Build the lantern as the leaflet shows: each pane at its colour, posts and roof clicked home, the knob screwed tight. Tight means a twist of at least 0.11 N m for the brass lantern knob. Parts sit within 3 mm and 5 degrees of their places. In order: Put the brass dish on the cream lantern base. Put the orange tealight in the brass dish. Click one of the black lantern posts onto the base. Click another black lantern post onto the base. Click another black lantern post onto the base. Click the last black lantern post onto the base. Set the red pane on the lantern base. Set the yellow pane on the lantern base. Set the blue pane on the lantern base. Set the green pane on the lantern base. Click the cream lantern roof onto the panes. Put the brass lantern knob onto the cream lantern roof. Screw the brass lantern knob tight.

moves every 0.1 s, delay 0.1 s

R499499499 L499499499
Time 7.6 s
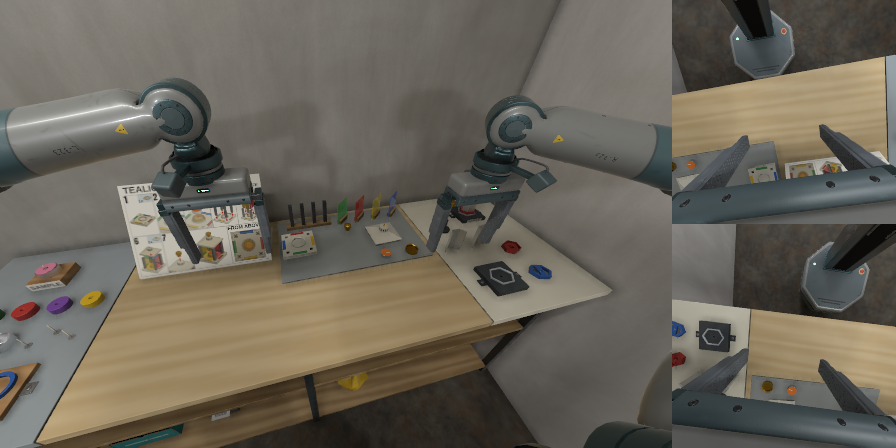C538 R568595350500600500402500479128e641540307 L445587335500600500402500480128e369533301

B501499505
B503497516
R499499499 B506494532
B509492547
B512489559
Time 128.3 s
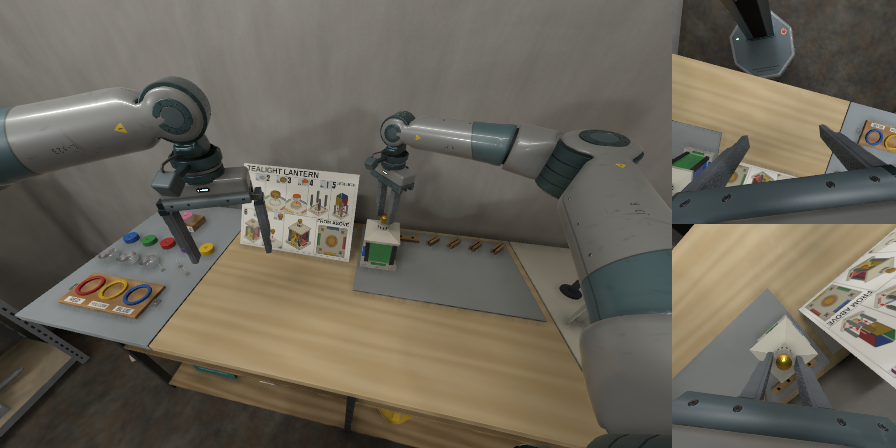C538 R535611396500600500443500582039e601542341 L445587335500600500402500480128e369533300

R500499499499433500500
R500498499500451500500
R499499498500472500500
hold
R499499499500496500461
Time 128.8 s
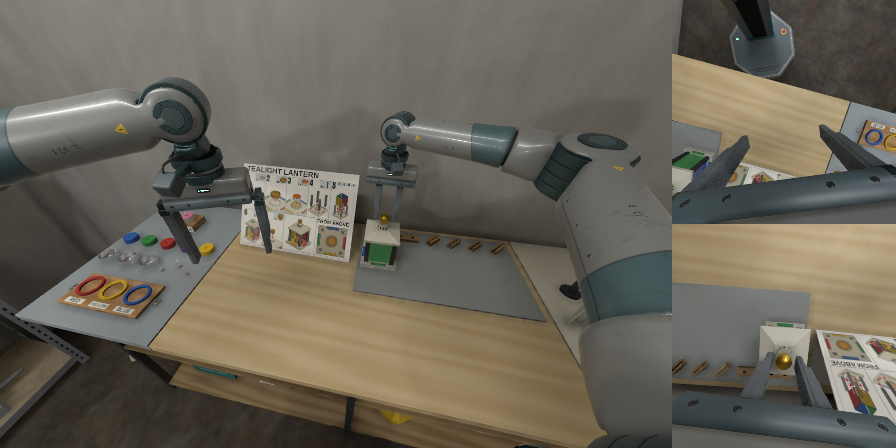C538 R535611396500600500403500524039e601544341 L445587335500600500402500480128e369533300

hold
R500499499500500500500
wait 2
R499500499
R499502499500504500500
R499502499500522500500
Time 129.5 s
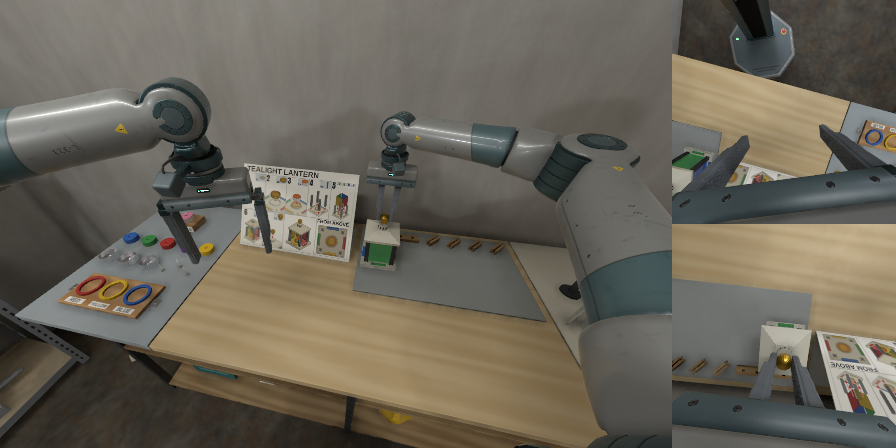C538 R535611396500600500403500524026e601544342 L445587335500600500402500480128e369533300

R499502499500543500500
R499502499500560500500
R499502499500568500500e497497501
R500502499500570500500
R500502499500571500500
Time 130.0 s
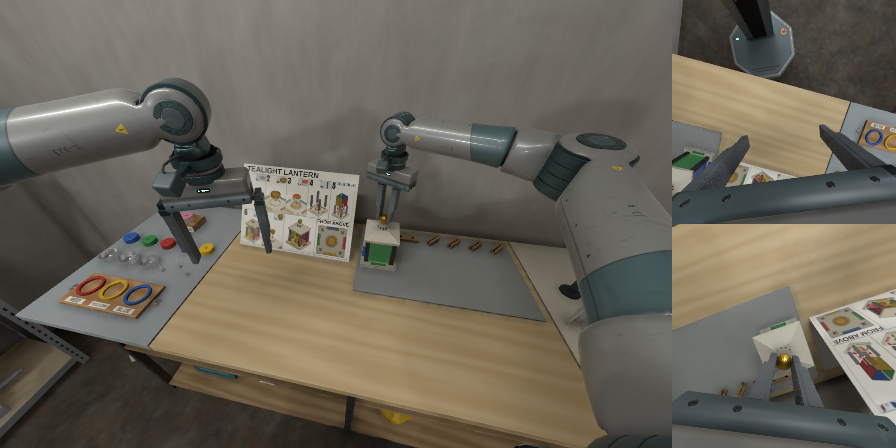C538 R535611396500600500429500571026e601543342 L445587335500600500402500480128e369533301

R500502499500571500500
R500502499500572500500
R500502499501572500500e497497501
R499502499501572500500
R499502499500572500500
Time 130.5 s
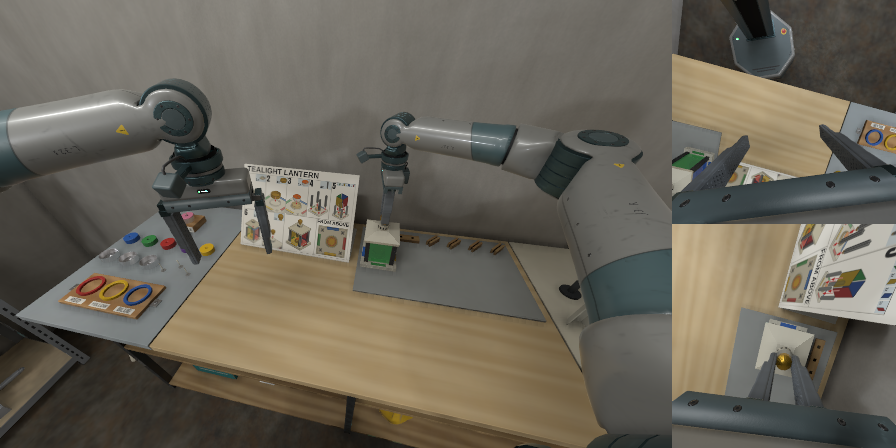C538 R535611396500600500519500598026e601542342 L445587335500600500402500480128e369533301

R499502499500572500500e496495501
R500502498500572500500
R500502498501572500500
R500502498500572500500
R499502498500572500500
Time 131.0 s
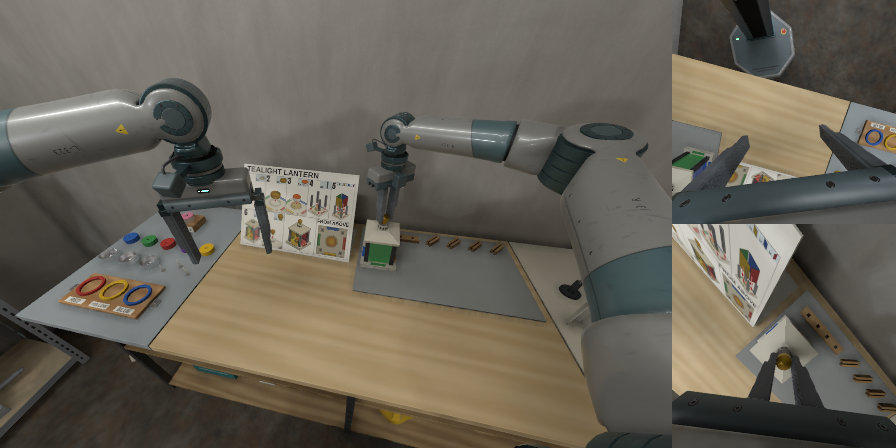C538 R535611396500600500592500539026e600539341 L445587335500600500402500480128e369533301

R499502498500572500500e496496501
R499502498500571500500
R499502498500571500500
R499502498500572499500
R499502498500572500500e495494501
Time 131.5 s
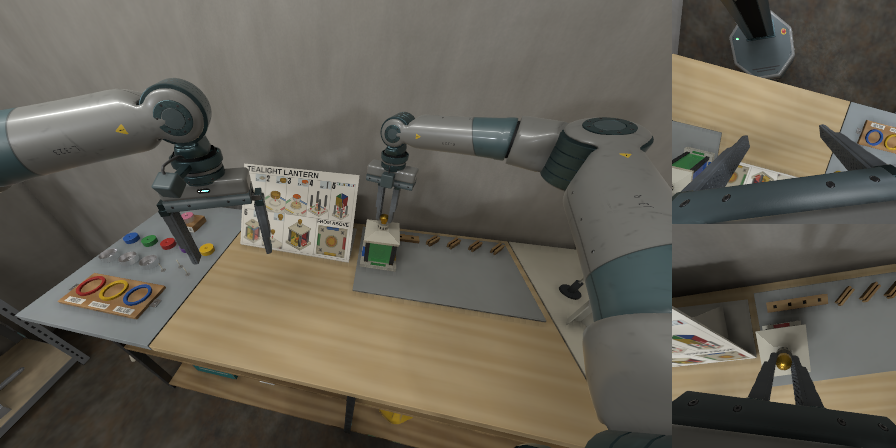C538 R535611396500600500578500437026e600537341 L445587335500600500402500480128e369533301

R499502498500572500500
R499502498500572500500
R499502498500568500500
R499502499500550500500
hold
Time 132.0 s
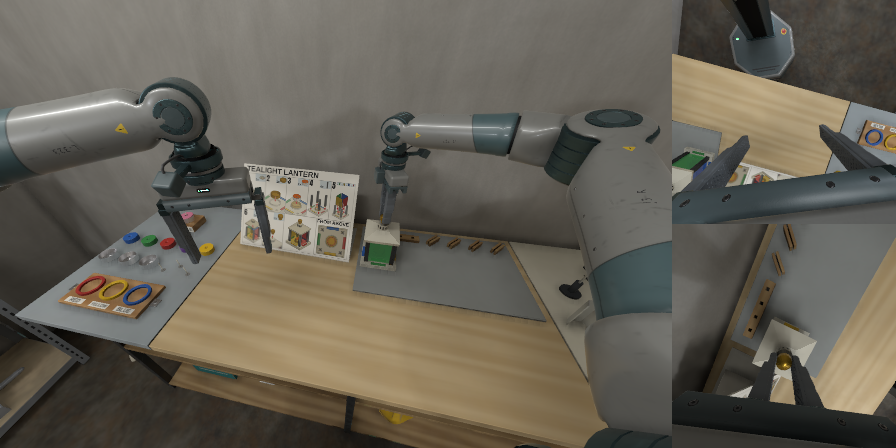C538 R535611396500600500501500400026e600534341 L445587335500600500402500480128e369533301

R499502499500512500500
hold
hold
hold
hold
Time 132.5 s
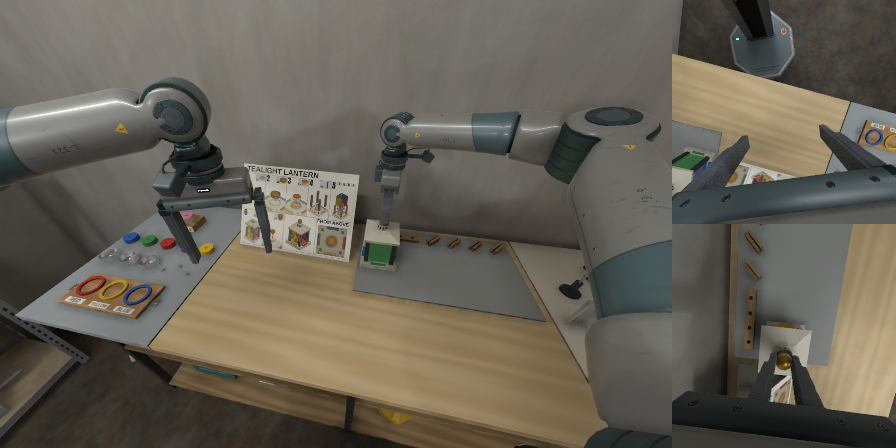C538 R535611396500600500476500403026e599534341 L445587335500600500402500480128e369533301

R499500499
R499499499500500500513
hold
hold
R500498498
R500498498500497500500
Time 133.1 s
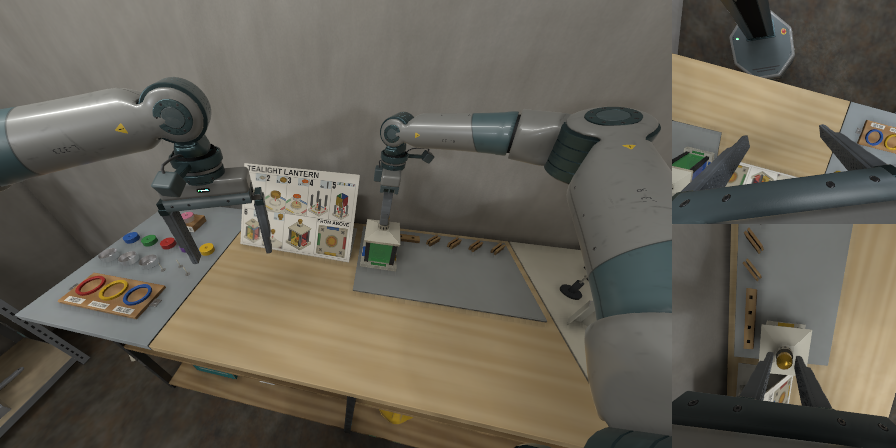C538 R535611396500600500476500403039e599534340 L445587335500600500402500480128e369533300

R500498498500479500500
R500499499500457500500e497503502
R500499499500440500500
R500499499500433500500
R500499499500430500500
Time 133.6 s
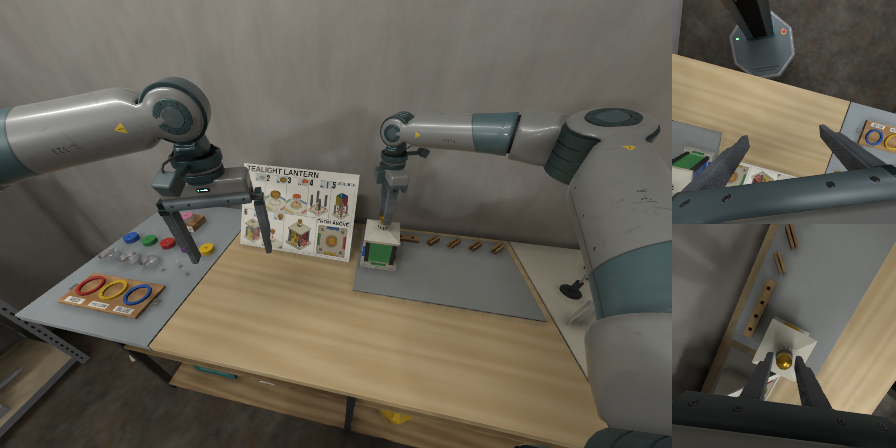C538 R535611396500600500521500402039e599534340 L445587335500600500402500480128e369533300

R500499498500429500500
R500499498500429500500
R500499499500429500500e498505502
R499499499500429500500
R499499499500429500500
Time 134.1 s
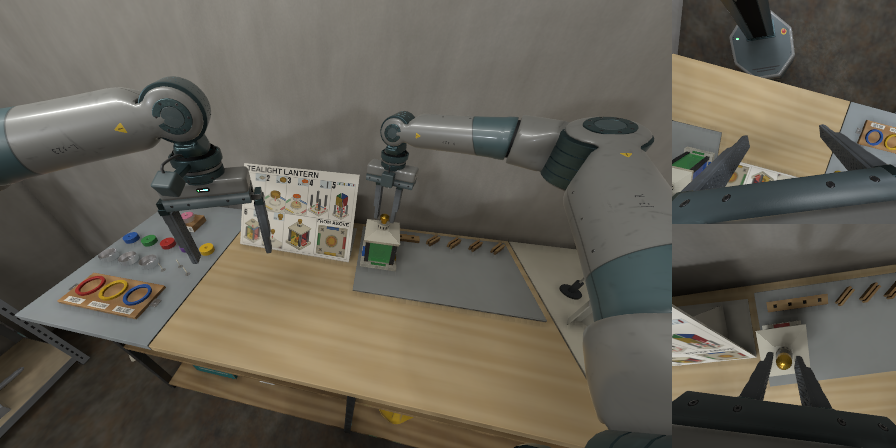C538 R535611396500600500593500463039e600537341 L445587335500600500402500480128e369533300

R499499498500429500500
R500499498500429500500
R500499499500429500500
R500499499500429500500e498506502
R500499499500429500500
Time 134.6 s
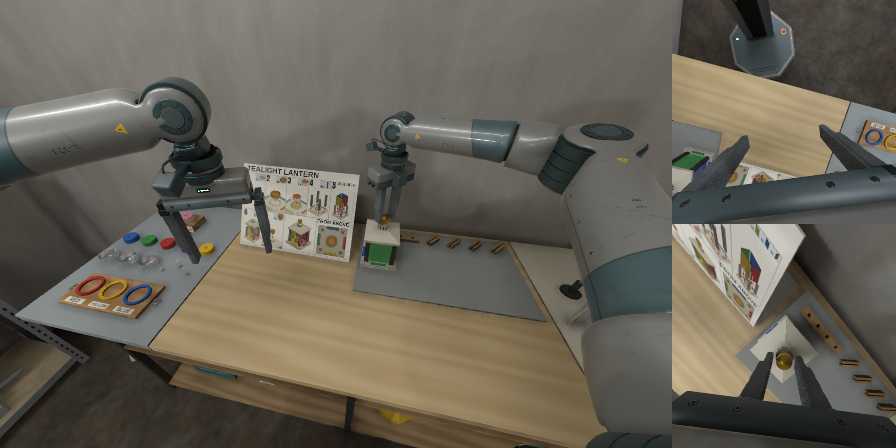C538 R535611396500600500577500564039e600540341 L445587335500600500402500480128e369533300

R500499499500429500500
R500499498500429500500
R499499499500429500500e497504502
R500499499500429500500
R500499499500429500500
